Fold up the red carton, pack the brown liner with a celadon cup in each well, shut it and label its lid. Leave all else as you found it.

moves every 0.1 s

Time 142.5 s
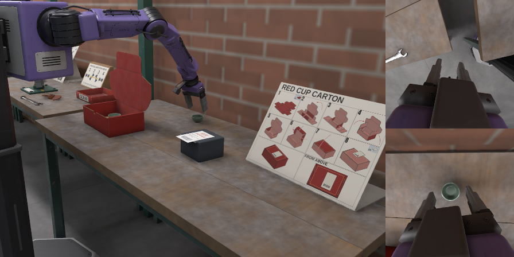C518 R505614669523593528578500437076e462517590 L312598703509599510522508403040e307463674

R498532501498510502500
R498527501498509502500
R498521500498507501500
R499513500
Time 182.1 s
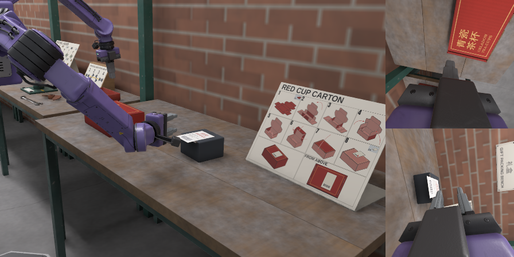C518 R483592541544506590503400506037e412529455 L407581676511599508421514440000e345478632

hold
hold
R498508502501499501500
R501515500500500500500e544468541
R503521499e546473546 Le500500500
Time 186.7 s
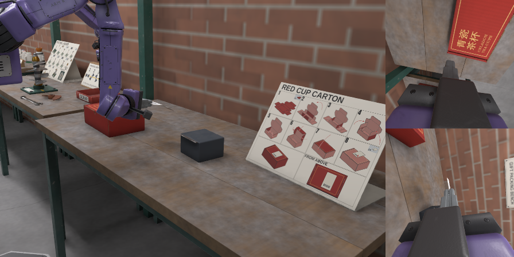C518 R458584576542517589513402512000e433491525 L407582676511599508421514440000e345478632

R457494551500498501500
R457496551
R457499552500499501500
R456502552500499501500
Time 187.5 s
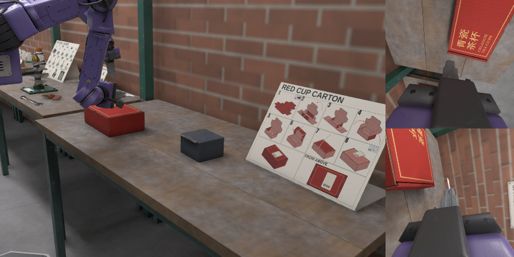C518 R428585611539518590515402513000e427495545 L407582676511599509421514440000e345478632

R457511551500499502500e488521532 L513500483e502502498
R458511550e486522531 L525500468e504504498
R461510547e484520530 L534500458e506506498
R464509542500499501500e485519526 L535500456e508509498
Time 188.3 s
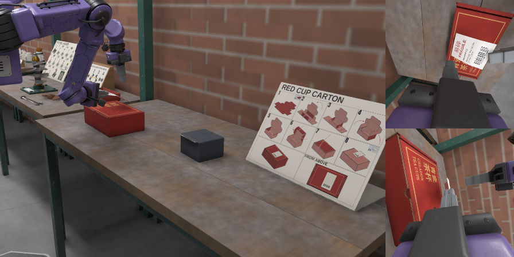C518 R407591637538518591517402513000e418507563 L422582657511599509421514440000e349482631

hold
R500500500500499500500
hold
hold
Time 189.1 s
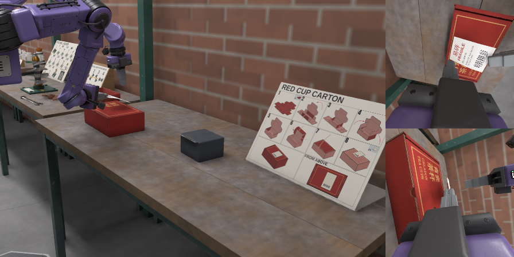C518 R406595636537518591517402513000e418509564 L423587655511599508421514440000e350484632

R495529494 L506549484e514530505
R495527494 L504548486e513530504
R495523496 L502543491e510529507
R496514497 L501534495e507524506
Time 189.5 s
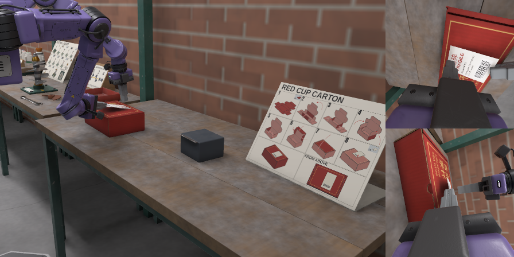C518 R405604635537518591517402513000e416518566 L425603651511599508421514441000e354495633

R498507499 L500526498
L500517500
L500511500
L500505500
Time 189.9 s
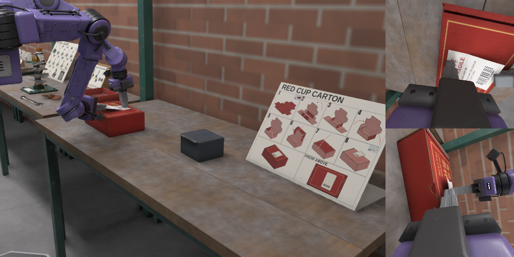C518 R405605635537518591517402513000e416519566 L425609650511599508421514441000e355500635

R500499499500501500516
R500498499
R499497499
R498496496
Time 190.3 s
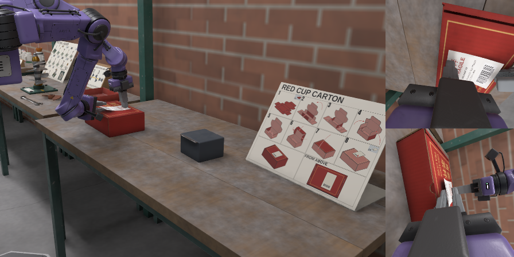C518 R404604634538518591517402513016e416519566 L425609650512599508421514441000e356500635

R497496492
R492495480
R487493468
R483487458e498488501
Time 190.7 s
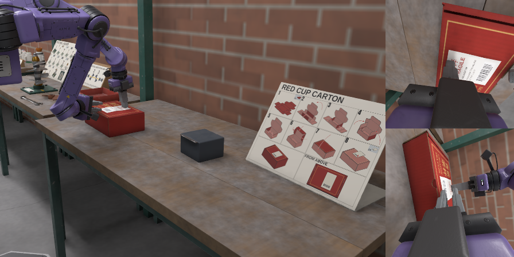C518 R402603629538518591517402513016e415517567 L425609650512599508421514441000e356500635

R482481455500500500534 L499501500
R484476459 L494497499
R487473466 L488494498
R490475476 L483496497
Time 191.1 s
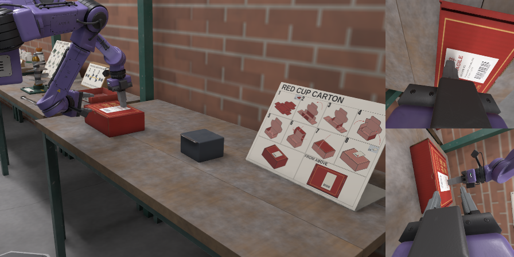C518 R396594613537519591517402513050e414510567 L422608650511599508421514441000e355498635

R492479483 L482501498
R495488490 L487506498
L494508499
L499505500
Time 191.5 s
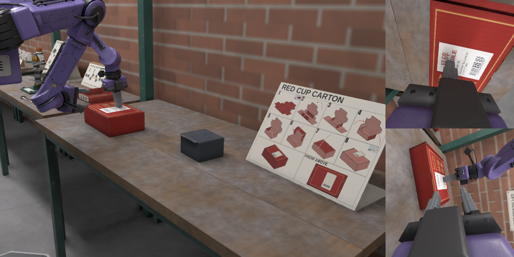C518 R394590610537519591517402513050e413506567 L418609649512599508421514441000e354495635

L500502499
L499497493
L498493485
L498495478e500492490
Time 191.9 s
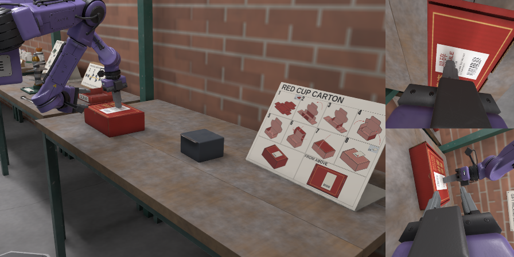C518 R394590610537519591517402513050e413506568 L418608647511599508421514441000e354494633

L498501477e501497493
L499506483e502503499
L500507492e501505503
L500505498e500504505
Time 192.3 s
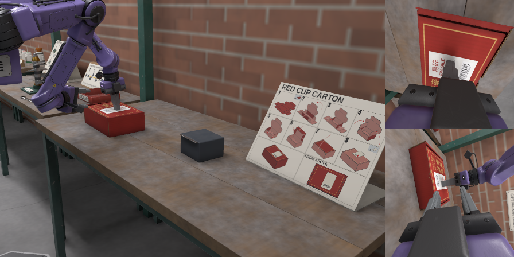C518 R394590610538518591517402513050e413506567 L418610641511599508421514441000e354494632

L498501501e498501506
L492497502e495493505
L484493503e492486504
L479495504e491484503
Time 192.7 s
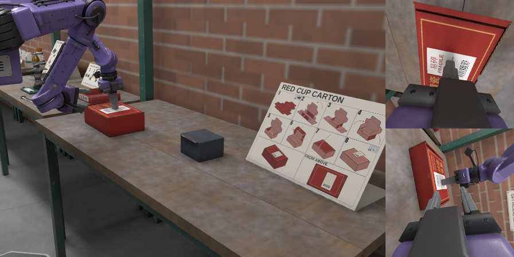C518 R394590610537518591517402513050e413506567 L415608642512599508421514441000e353492634

L478501504
L484506503
L492508502
hold
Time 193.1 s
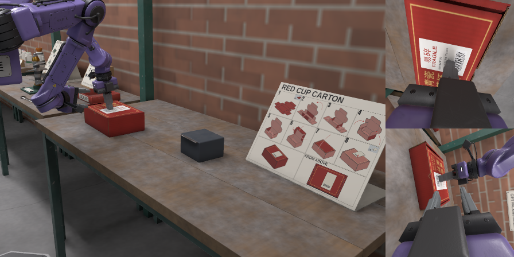C518 R394590610538518591517402513050e413506567 L410610643512599508421514441000e351490634

L500501499
L498497494
L497493487
L496495482
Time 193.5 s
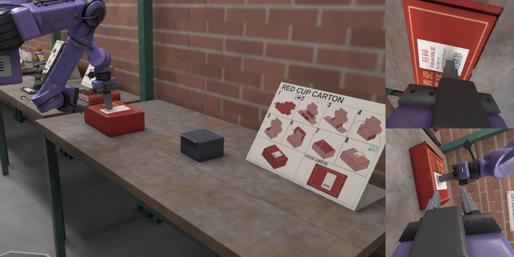C518 R394590610537519591517402513050e413506567 L409609640511599508421514441000e351488633

L496500481
L497506486
L499508493
hold
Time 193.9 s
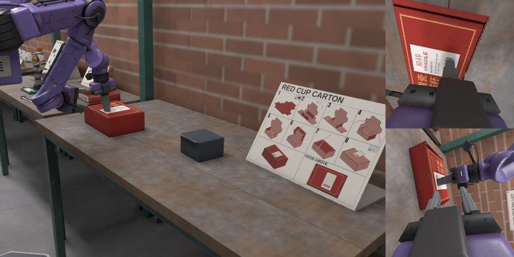C518 R394590610538518591517402513050e413506567 L408610636511599508421514441000e352488630

L500499501
L497486504
L493471508
L482464519501498499500
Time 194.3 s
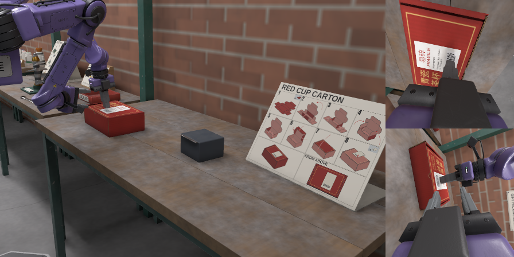C518 R395590610537518591517402513050e413506567 L407604638511599508421514441000e350485630

L470467529501495498540
L461475538501493497540
L458479541500493497540
L458482542500493498500
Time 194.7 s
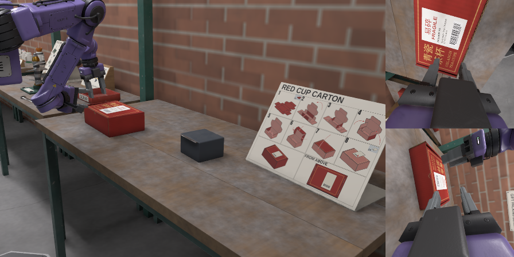C518 R394590610537518591517402513050e413506567 L396596648514598510425517436050e340474635

L459482541500493498500
L461483538501494498500
L465485534501495498500
L472488527501495499500
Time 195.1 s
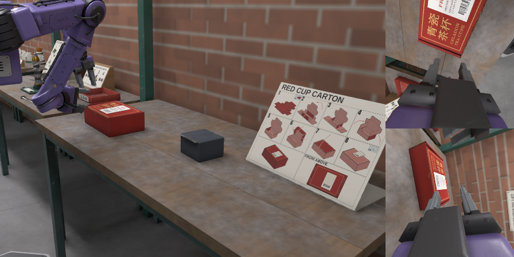C518 R394590610537518591517402513050e413506567 L381589663517598512431520430050e328467641

L479491521500496499500
L487494513
hold
hold
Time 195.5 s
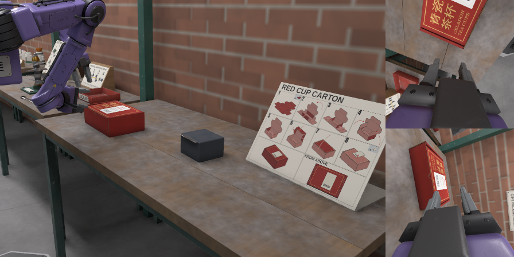C518 R394590610537518591517402513050e413506567 L377588668517598512433521428050e322465644

hold
hold
hold
hold
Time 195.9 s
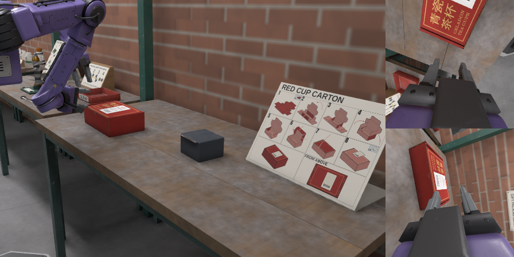C518 R394590610538518591517402513050e413506567 L377588667517598512433521428050e322465644

hold
hold
hold
hold
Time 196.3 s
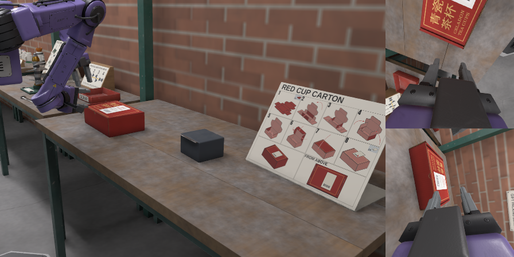C518 R394590610538518591517402513050e413506567 L377588667517598512433521428050e322465644

hold
hold
hold
hold
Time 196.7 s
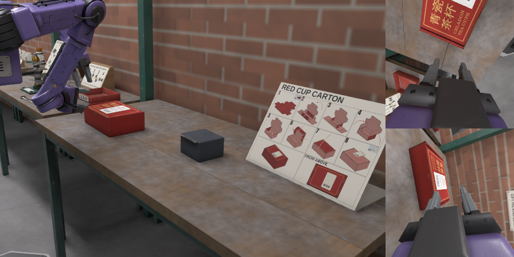C518 R394590610538518591517402513050e413506567 L377588667517598512433521428050e322465644

done
